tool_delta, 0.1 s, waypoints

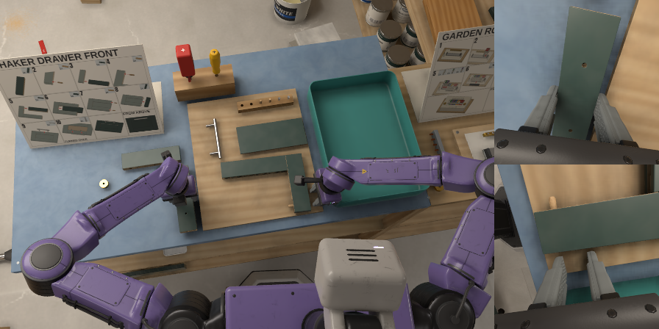R 200 1179 318, -14 99 -2, -15 0 99, 30. L -192 1175 315, 0 100 0, 98 0 17, 49. Base. Camera 2066, 0 94 34, 100 0 0

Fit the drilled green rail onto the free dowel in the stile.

R500500500 L460615460500500394490 B500500499
